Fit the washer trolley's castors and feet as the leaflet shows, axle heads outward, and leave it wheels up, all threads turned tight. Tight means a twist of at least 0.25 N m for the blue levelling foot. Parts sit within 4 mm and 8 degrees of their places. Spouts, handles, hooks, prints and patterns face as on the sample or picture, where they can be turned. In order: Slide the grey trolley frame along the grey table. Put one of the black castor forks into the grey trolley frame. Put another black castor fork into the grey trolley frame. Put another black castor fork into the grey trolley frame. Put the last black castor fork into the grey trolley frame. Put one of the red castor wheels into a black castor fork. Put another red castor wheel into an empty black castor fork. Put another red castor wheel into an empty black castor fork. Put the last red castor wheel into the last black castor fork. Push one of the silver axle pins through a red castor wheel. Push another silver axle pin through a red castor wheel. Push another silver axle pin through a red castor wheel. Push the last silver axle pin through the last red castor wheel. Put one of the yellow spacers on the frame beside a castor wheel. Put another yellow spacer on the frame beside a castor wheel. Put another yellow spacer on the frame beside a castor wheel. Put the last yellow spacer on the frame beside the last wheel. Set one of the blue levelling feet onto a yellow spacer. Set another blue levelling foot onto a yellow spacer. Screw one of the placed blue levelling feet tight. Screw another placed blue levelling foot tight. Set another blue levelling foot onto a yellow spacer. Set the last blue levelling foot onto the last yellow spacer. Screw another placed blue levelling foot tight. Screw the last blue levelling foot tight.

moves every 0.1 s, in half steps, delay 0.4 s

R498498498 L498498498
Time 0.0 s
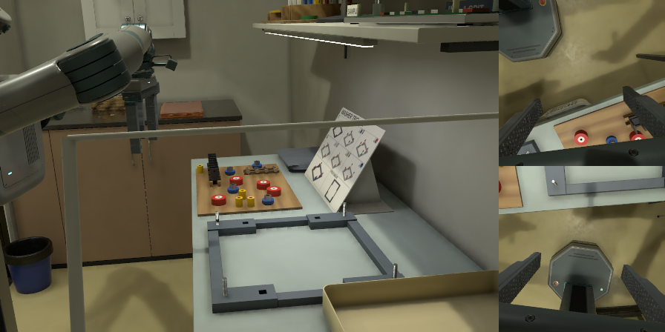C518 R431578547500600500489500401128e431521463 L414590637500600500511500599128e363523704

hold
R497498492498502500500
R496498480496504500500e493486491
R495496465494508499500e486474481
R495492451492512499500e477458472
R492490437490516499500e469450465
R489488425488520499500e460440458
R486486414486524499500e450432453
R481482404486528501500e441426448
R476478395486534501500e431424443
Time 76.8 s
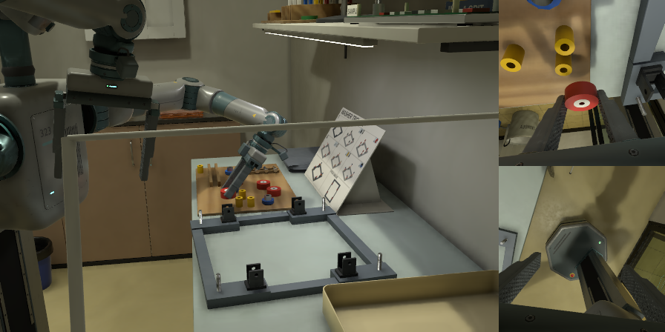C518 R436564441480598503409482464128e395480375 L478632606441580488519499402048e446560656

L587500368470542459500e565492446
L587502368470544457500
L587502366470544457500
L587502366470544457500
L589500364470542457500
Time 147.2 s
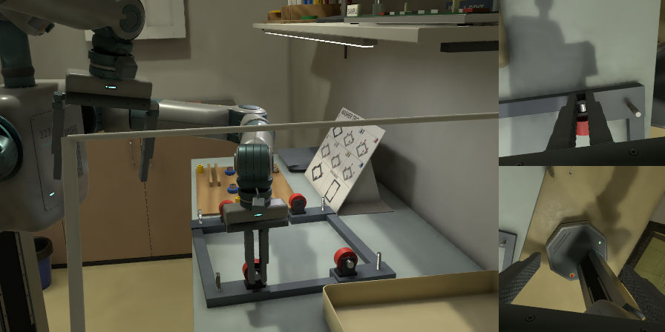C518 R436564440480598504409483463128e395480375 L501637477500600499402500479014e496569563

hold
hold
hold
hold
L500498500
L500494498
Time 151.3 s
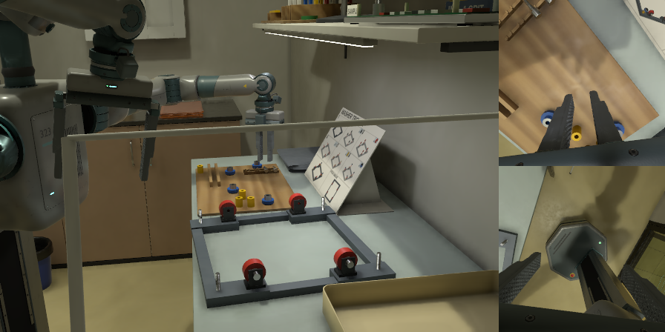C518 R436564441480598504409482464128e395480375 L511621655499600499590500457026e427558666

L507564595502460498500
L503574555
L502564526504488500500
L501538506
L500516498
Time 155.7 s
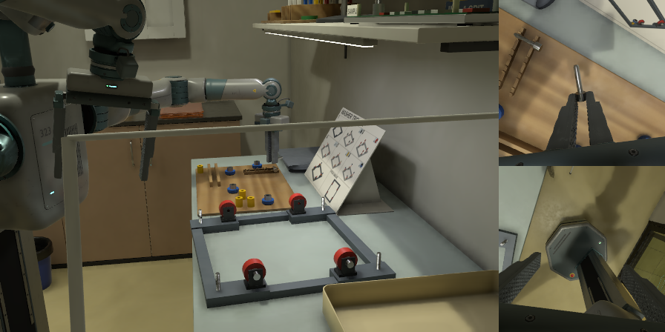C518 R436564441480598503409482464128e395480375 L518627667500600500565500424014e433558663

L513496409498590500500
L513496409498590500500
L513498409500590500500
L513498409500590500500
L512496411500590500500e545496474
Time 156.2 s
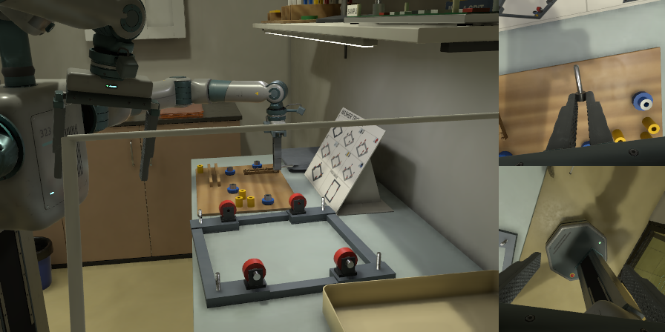C518 R436564441480598503409482464128e395480375 L522627648500600500502500400014e438559661

L514496411498590500500e545496472
L515496409498590500500
L512500411500586500500
L510514421500578500500
L508532434500564500500
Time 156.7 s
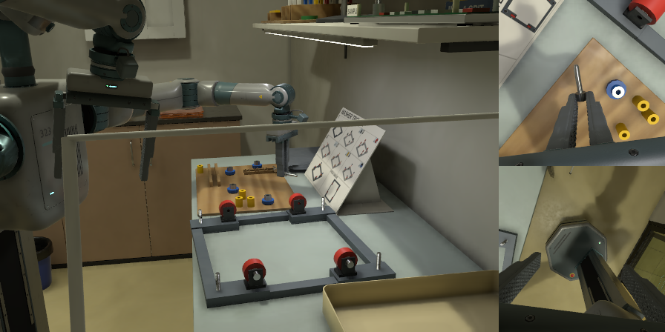C518 R436564441480598503409482464128e395480375 L525628629500600500439500421014e445560657

L504546460498540500500
L502550480
L498536496
hold
hold
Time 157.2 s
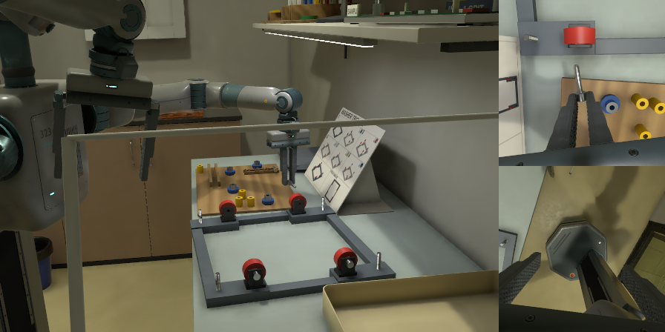C518 R436564440480598503409482464128e395480375 L528629612500600500406500467014e454561651

hold
L501498492502502500500
L503498486
L506498480
L504498480
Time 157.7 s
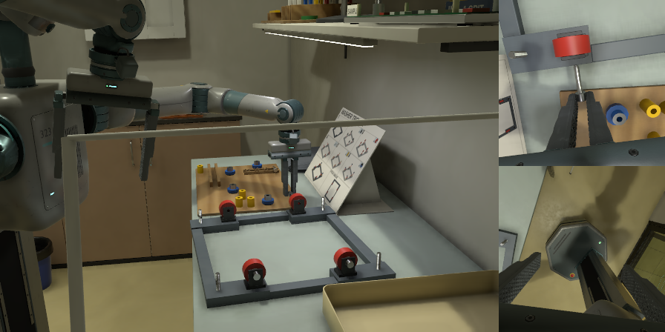C518 R436564441480598503409482464128e395480375 L529637608500600499402500479014e455563650

L504498478
L502498476
L503498468
L506498460
L506498456500502500500
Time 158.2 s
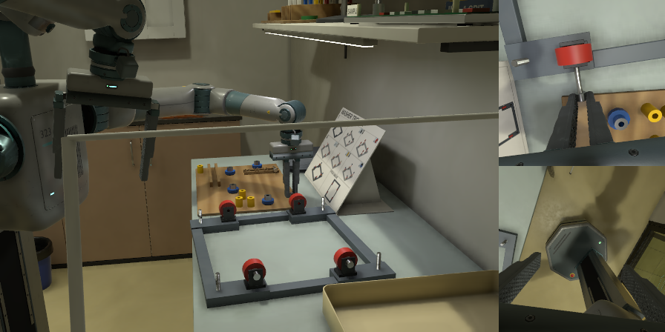C518 R436564440480598503409482464128e395480375 L530637606500600500402500480014e457564648

L506498456
L506498460
L503498464
L503500472
hold
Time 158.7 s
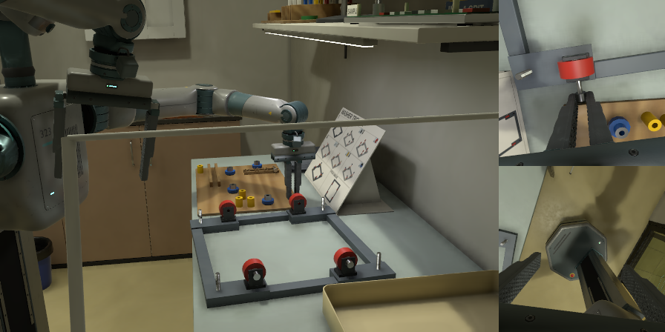C518 R436564441480598503409482463128e395480375 L531637601499600501402500480014e460564646

hold
hold
L499498494
L498498496498500500512
L498496498
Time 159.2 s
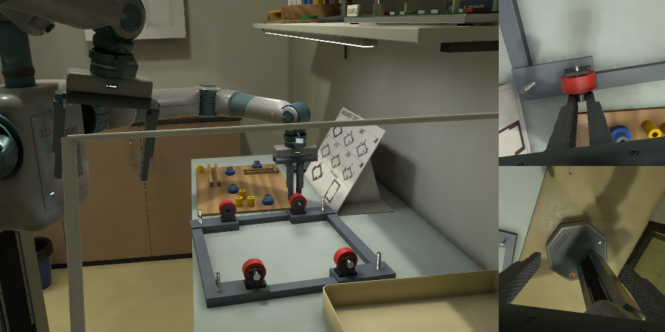C518 R436564441480598503409482464128e395480375 L532637596499600502402500480014e463564643

hold
hold
hold
L498498502
L498494504
L496478504
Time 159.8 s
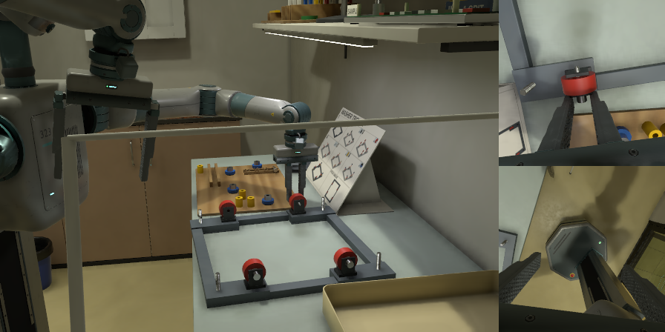C518 R436564440480598504409482464128e395480375 L532637596499600501402499481026e463564643

L495454506500498500500
L497422512500490498500
L496406526500476498500
L493424550500454500500e484468517
L491456573500434500500e471478525
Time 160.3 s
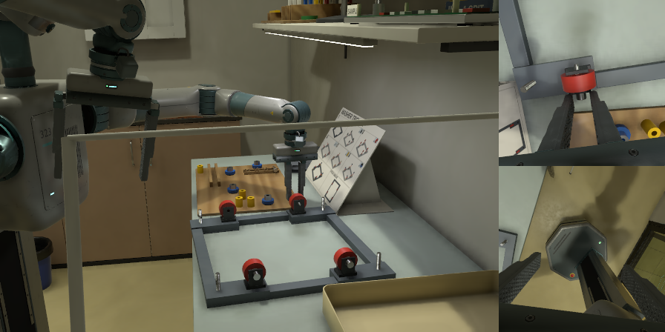C518 R436564440480598503409482464128e395480375 L532636596499600501402499481026e462564644

L489486591500420500500
L489496595500416500500
L489500597500416500500
L489498595502416500500
L489498595502416500500
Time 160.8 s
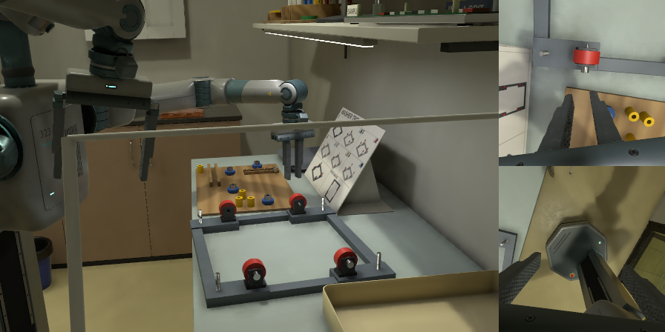C518 R436564440480598504409482463128e395480375 L531621604500600500409500458026e458558647

L489496593502414500500
L489496593500416500500
L489496595500416500500
L489498595502416500500
L489498595502414500500
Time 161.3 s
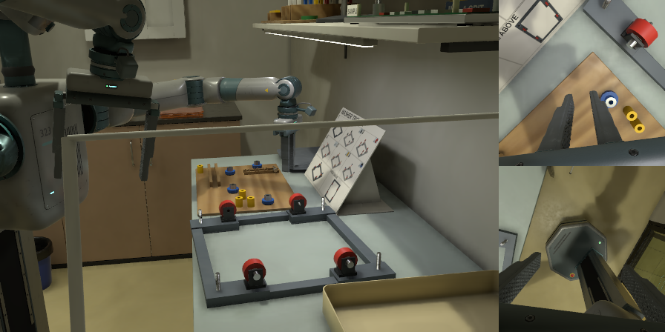C518 R436564441480598503409482464128e395480375 L529621625499600500452500412026e450558654

L489498593502416498500
L489496595502416498500
L489496595502416498500
L491496594502414500500e496492504
L491498594502414500500
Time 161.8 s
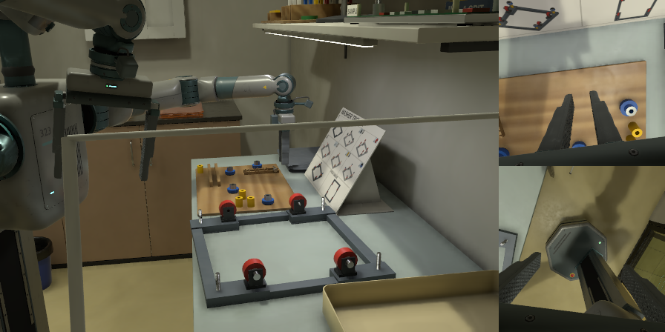C518 R436564441480598503409482464128e395480375 L527621646499600500514500401026e444558658

L491496594502416500500
L489496595502416500500
L489498595502416498500
L489502595502416498500
L489512591502418498500
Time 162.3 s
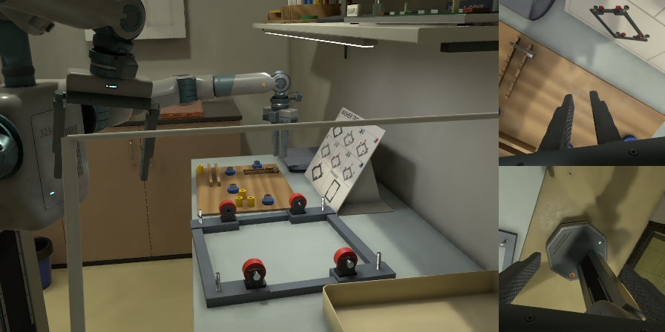C518 R436564441480598503409482464128e395480375 L525621669499600499576500435026e441557659

L491540577502430500500
L492568560502446500500
L495574536502468500500
L497562516
L498534504
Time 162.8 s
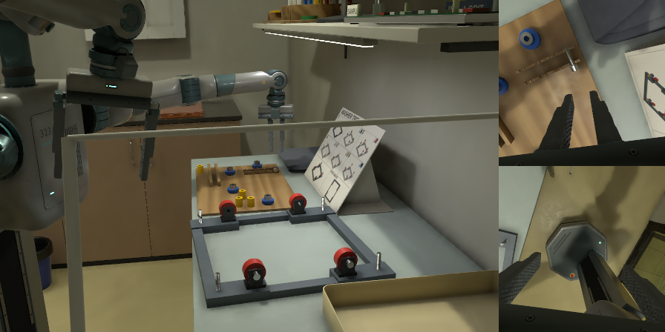C518 R436564441480598503409483464128e395480375 L523623690500600499600500492026e443557658

L498514498
hold
hold
L498496498500500500500
hold
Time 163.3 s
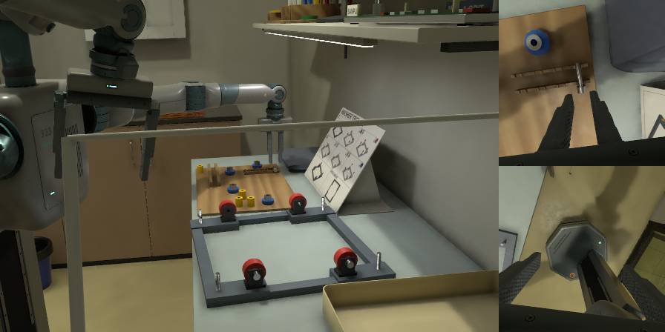C518 R436564441480598503409482464128e395480375 L522636696500600499599500512026e448562655

hold
L496518498
L496538496
L496552496
L498546498
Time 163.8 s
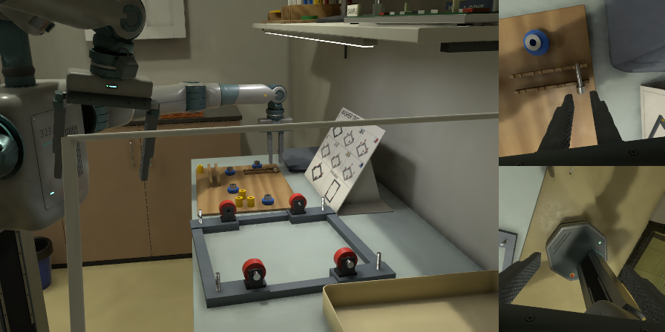C518 R436564441480598503409482464128e395480375 L522636696500600500599500512026e448563655

L496528498
L496510498500498498474
L496500498
hold
hold
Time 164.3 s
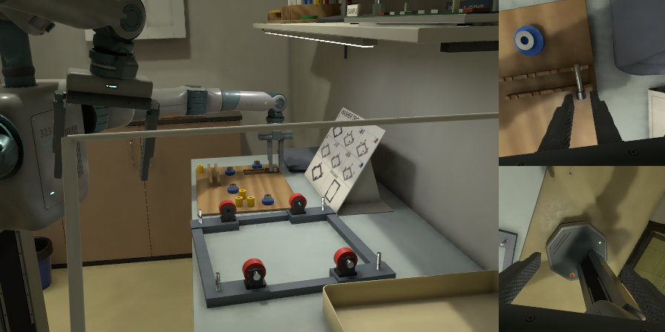C518 R436564441480598503409482464128e395480375 L522645696500600500599500511026e449566654

L496494498
L496476498
L496452496500502500500
L491418485500512500500
L483400468498528500500
L471412441496550500500
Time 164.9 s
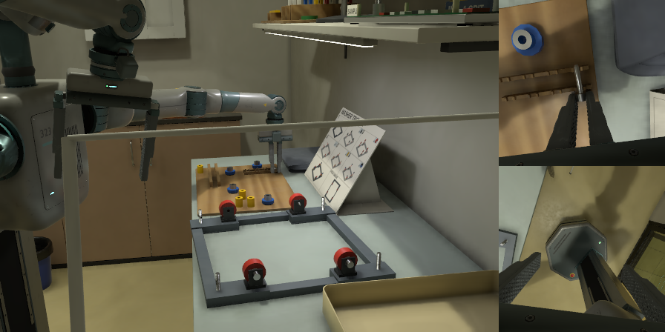C518 R436564441480598503409482464128e395480375 L522645696501600500599500512014e448567654

L461442422494568499500
L455472407494580499500
L453490401492584499500
L453496399492584501500
L453498399492584501500
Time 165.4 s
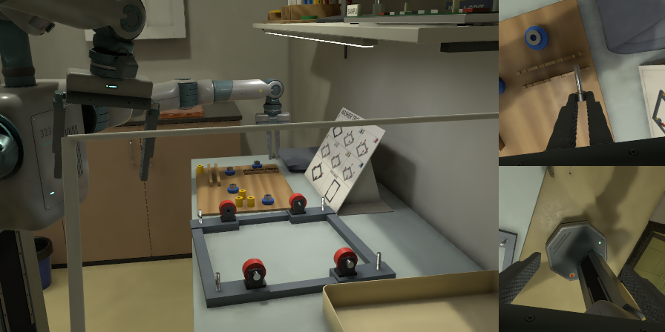C518 R436564440480598503409482463128e395480375 L519629690501600499600499493014e441560659

L453498401492584501500
L451498403492586499500
L451498403492586499500
L451498401492586499500
L451500401492584501500
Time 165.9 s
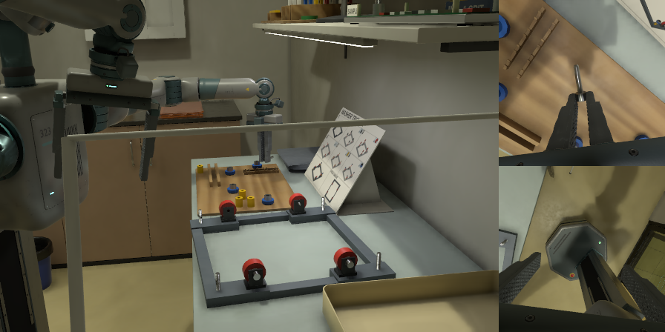C518 R436564441480598503409482464128e395480375 L510627669499600495577498436014e427558666

L453498401492584501500
L453498401492584501500
L453498403492586499500
L451498405492586499500
L451498405494584499500
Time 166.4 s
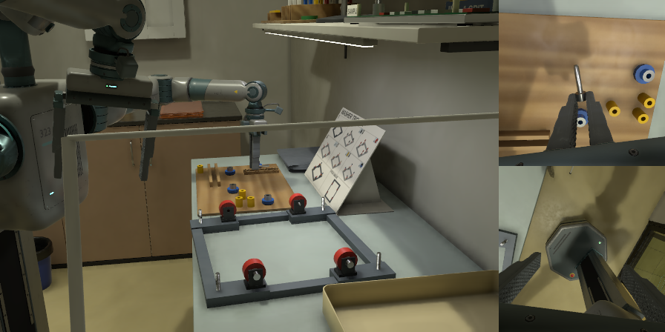C518 R436564441480598503409482464128e395480375 L501627651496600493530494405014e420557668

L453498405494584501500
L455498405494584501500
Re502500500 L455498405492584501500e529500491
L453498405492584499500
L453496405492584499500
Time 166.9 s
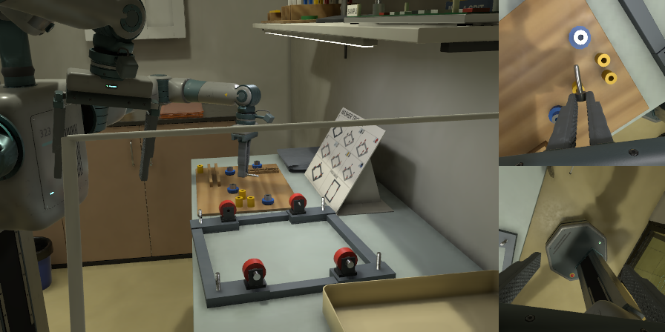C518 R436564441480598503409482464128e395480375 L490627628491599493461490409014e419558668

L452500409494582499500
L459518422494570501500
L470536439496554502500
L481550462496532502500
L490548481498514500500
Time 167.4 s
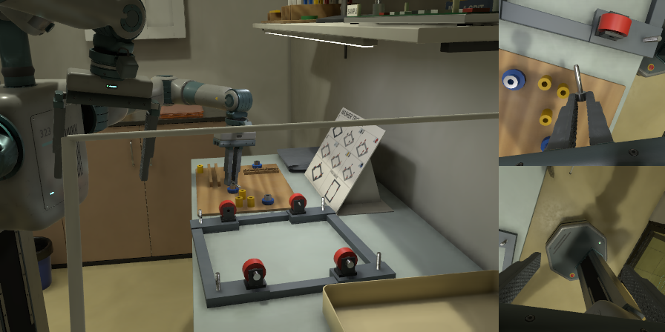C518 R436564441480598503409482464128e395480375 L481627607488599496414487451014e425558667

L494532495
L496514500
hold
hold
hold
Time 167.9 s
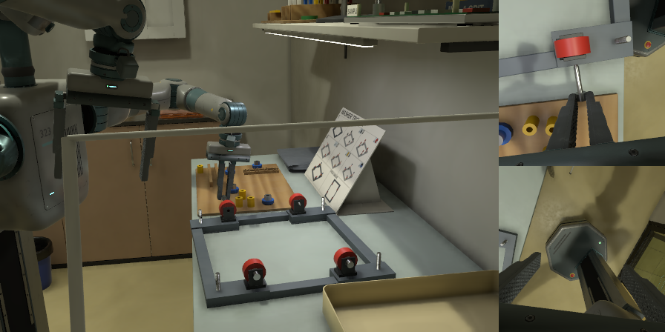C518 R436564440480598503409482464128e395480375 L476636597486599498403485480014e432561664

hold
hold
L498498500
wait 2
L501498492
L501498486500502500500
L502498480
L502498480
L502498478
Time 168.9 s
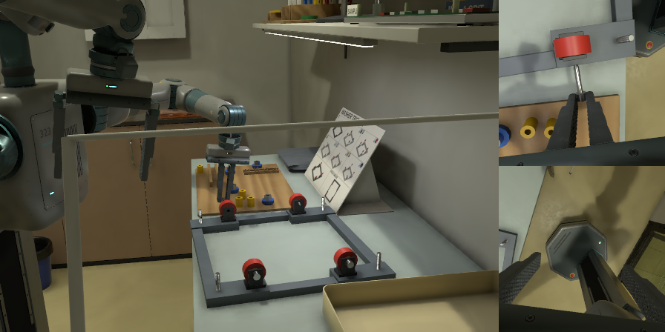C518 R436564440480598503409482464128e395480375 L476637598486599497403486480014e431562664

L502498476
L503498468
L504498462
L506498460e536502479
L506498460
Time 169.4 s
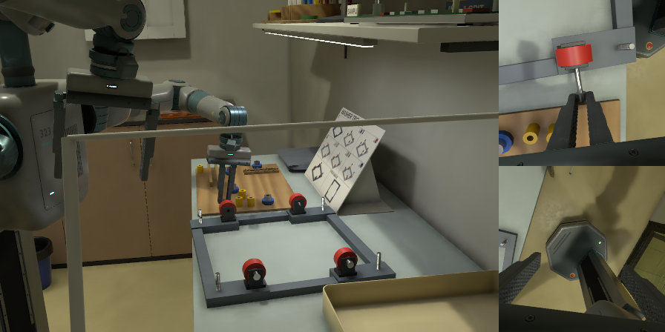C518 R436564441480598503409482464128e395480375 L477637595486599498403486481014e434562662

L504498462
L503498464
hold
hold
L499498490
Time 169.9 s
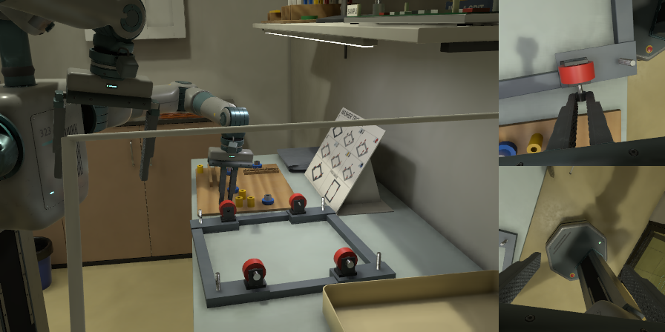C518 R436564441480598503409482463128e395480375 L478637588486599498403486481014e440563659

hold
hold
hold
hold
hold
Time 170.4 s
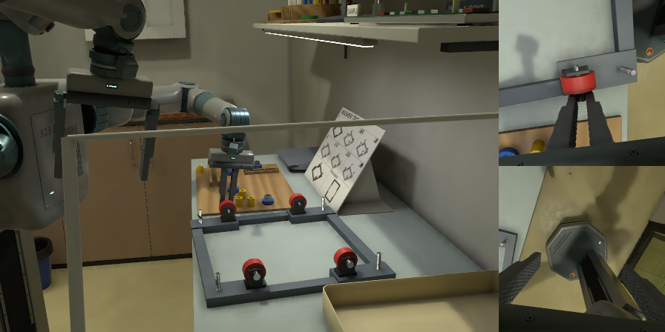C518 R436564441480598503409482464128e395480375 L479637585486599498403486481014e443564658

hold
L499498494
L498498498498500500512
L498498500
hold
hold
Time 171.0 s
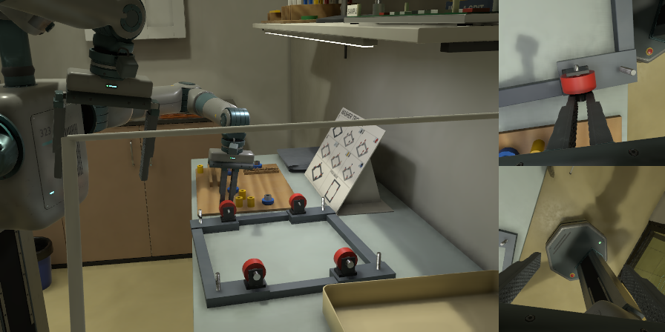C518 R436564441480598503409482464128e395480375 L479637585486599498403486481014e444564658

hold
L498498502
L498494504
L498476504
L498452504500498498500
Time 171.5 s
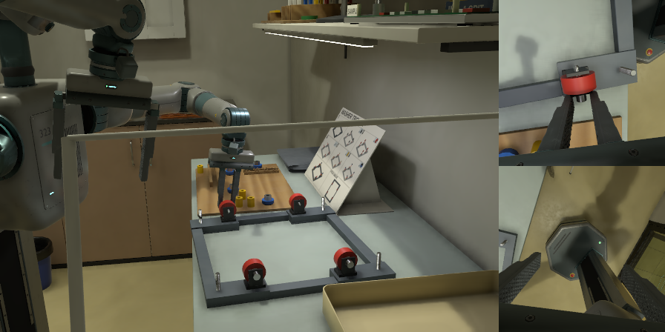C518 R436564440480598504409482464128e395480375 L479637585486599498403486481026e443564658

L501422510498488496500
L506408521495476491510
L514426542490456483500
L520460560486438477500
L523486573483426472500
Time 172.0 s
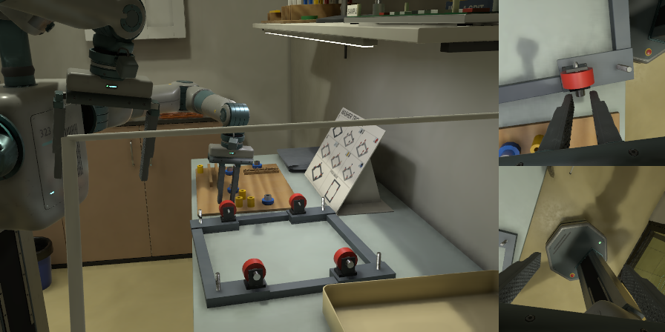C518 R436564440480598503409482464128e395480375 L479632586486599497403486480026e442562659

L527496577483420470500
L529498579483420470500
L529502577483422470500
L526528569484432474500e400490519
L521556556486444477500e427496511
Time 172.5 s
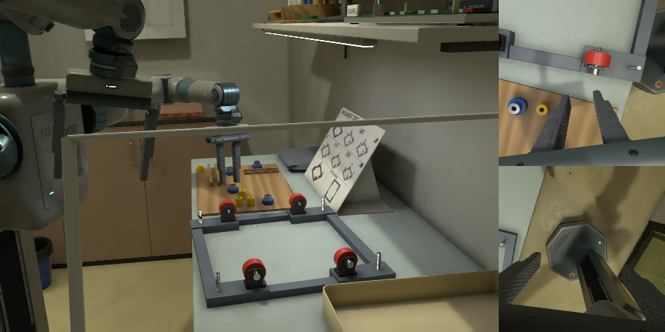C518 R436564441480598504409482464128e395480375 L483621597504599486417496445036e424557667

L511568535491464485500
L504558518
L500536504
L498516500
hold
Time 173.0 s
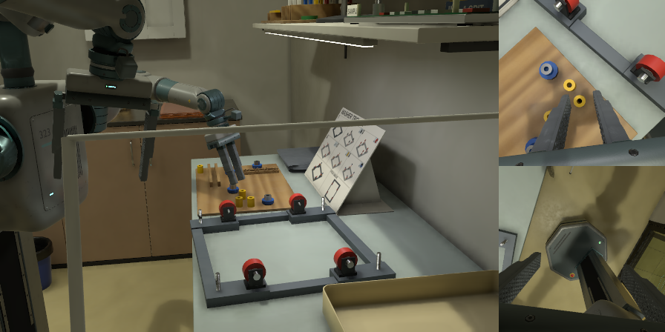C518 R436564440480598504409482464128e395481375 L489627612531594484456500410036e400554672

hold
hold
L498512498
L498526496
L498542496500498500500
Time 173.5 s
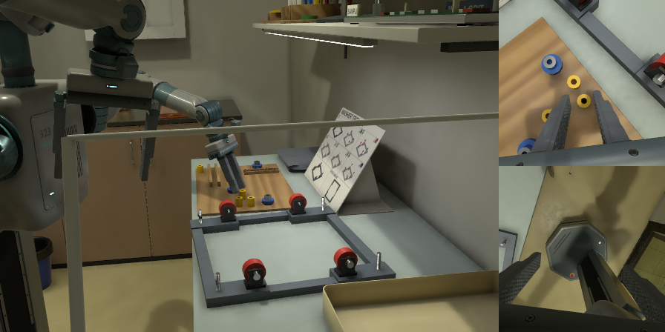C518 R436564440480598503409482464128e395480375 L489634614534593485460500409036e398554672

L498546498
L498544500
L498534500
L498520498
L498508498500500500464
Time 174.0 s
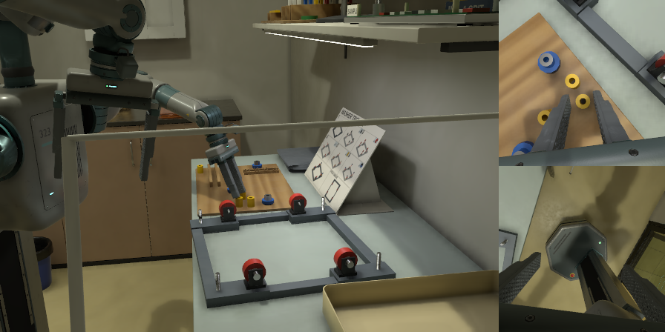C518 R436564441480598503409482464128e395480375 L489639614534593485460500408036e399554672

hold
hold
hold
L498494500
L498474500
